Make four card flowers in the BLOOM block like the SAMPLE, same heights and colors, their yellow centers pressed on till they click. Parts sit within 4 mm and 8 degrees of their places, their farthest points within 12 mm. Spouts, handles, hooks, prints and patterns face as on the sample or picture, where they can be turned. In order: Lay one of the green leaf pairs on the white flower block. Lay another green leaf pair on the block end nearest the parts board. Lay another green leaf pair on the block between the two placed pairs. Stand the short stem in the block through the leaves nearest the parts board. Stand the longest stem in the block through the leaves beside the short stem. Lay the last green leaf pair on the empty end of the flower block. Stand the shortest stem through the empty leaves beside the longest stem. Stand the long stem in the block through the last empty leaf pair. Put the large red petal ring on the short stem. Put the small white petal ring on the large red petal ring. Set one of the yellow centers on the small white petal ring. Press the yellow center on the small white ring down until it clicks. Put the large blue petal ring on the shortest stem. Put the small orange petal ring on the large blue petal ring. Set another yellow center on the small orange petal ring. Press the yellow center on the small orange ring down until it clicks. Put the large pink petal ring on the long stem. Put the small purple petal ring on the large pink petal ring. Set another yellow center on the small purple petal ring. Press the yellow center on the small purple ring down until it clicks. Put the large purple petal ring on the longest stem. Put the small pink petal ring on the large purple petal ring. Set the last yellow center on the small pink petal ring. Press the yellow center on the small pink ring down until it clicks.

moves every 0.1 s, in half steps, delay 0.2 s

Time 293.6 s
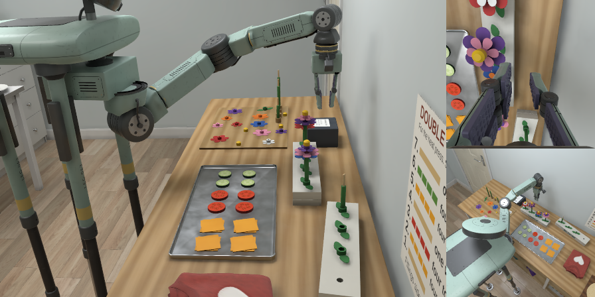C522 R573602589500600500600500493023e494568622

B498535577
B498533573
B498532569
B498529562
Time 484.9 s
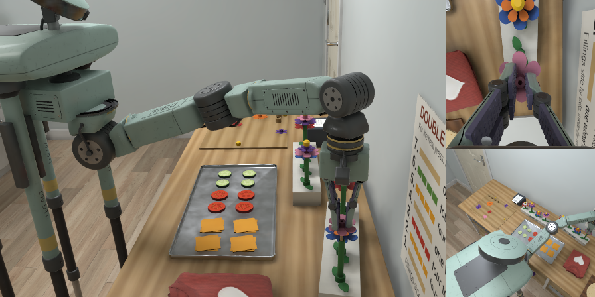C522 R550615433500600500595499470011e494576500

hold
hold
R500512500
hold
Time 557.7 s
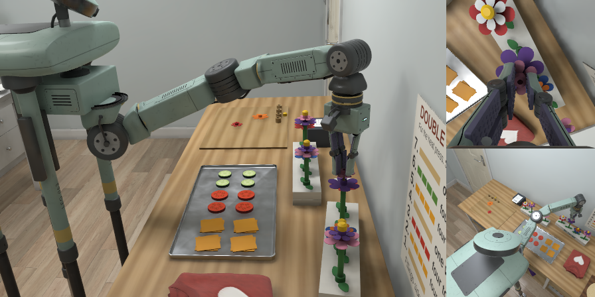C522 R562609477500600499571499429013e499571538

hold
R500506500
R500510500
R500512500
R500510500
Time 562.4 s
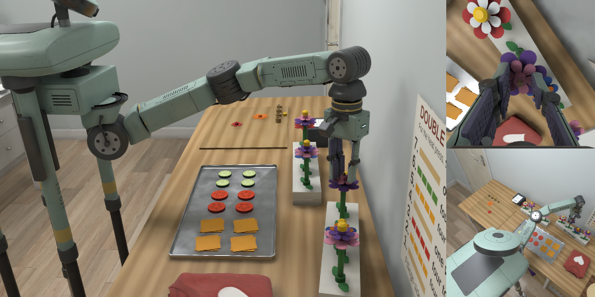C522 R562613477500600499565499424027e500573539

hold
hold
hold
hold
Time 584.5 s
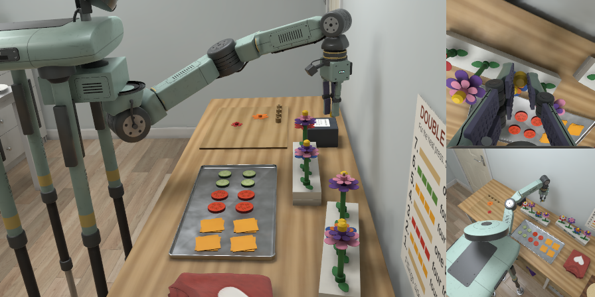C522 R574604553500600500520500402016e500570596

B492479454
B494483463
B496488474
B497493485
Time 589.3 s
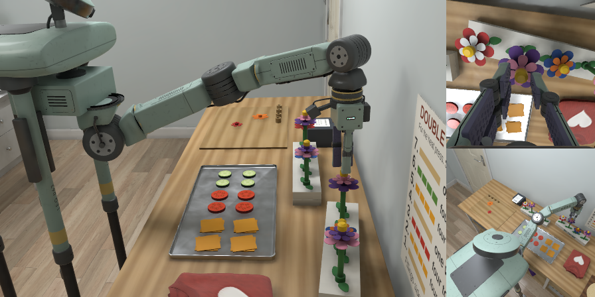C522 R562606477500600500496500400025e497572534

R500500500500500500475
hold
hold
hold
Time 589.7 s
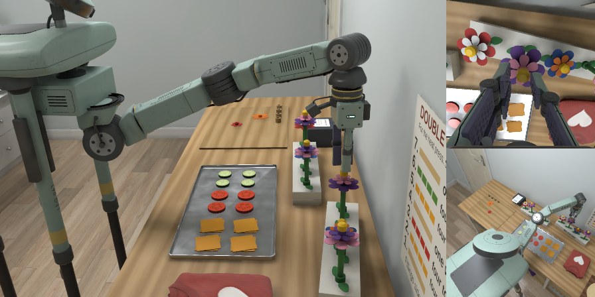C522 R562606477500600500496500400021e497572534

hold
hold
R500502500
R500508500
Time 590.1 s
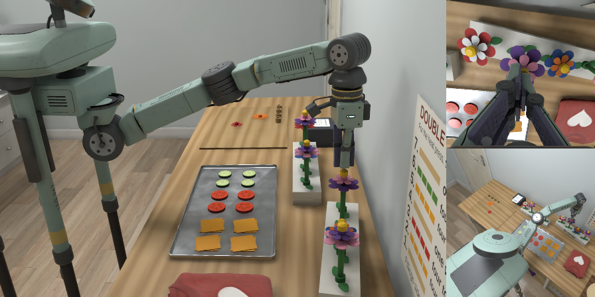C522 R562606477500600500496500400000e497572534

R500514500
R500518500
R500520500
R502526499
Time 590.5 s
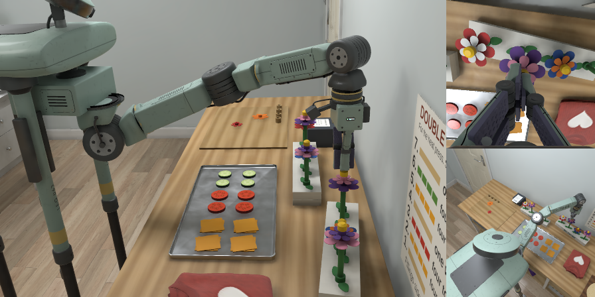C522 R562607477500600500496500400000e497573535

R504530498
R504532500
hold
hold
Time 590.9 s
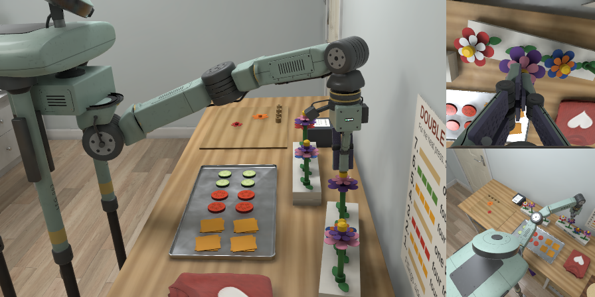C522 R562608477501600499496499400000e498573536

hold
R503504501
R496478502
R464460508
R426454520502500499540
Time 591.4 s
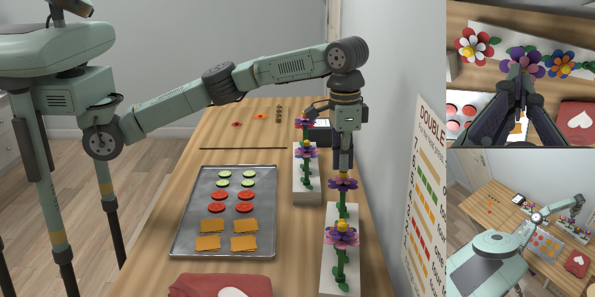C522 R562608478500600499496499400000e498573536

R406472528500500500540
R399494528500500500540
R399504528499500503540
R402506526499500503533
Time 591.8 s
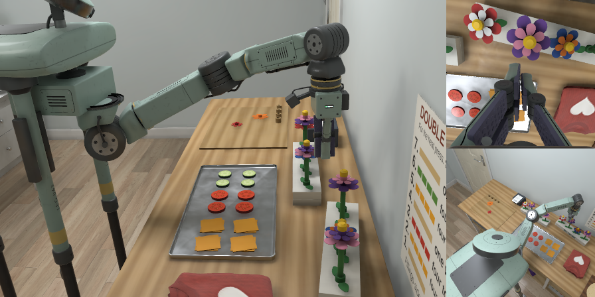C522 R547601482501600500496500400008e494567553

R423506522
R447506515
R472504506
hold
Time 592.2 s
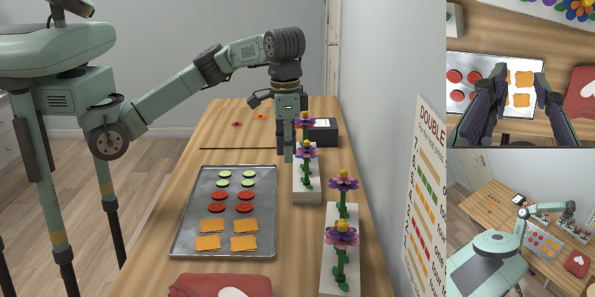C522 R529602487501600500496500400042e490566566

hold
R500500500
hold
hold
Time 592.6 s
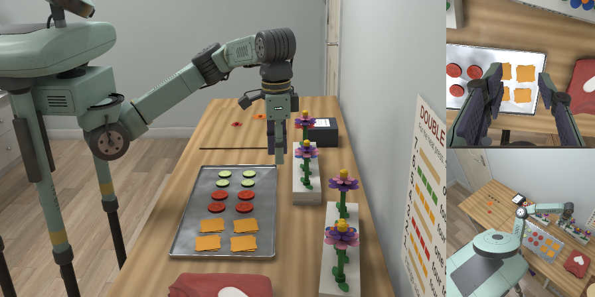C522 R526602487500600500496500400044e490566566

hold
hold
hold
hold
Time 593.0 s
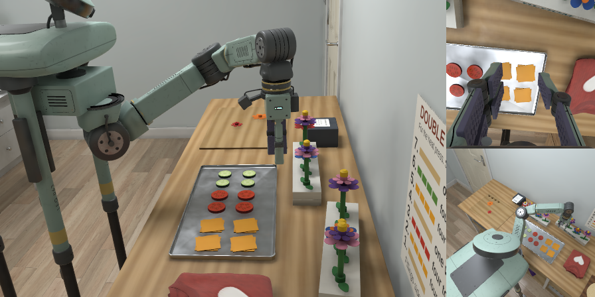C522 R526602487500600500496500400044e490566566

hold
hold
hold
hold
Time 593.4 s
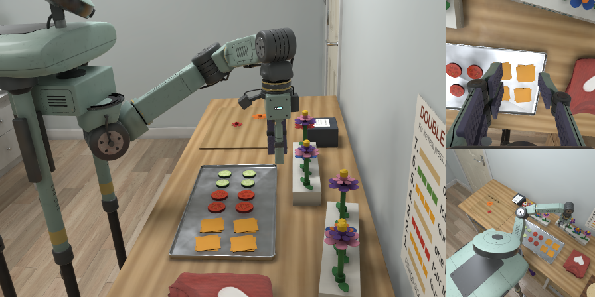C522 R526602487500600500496500400044e490566566

done
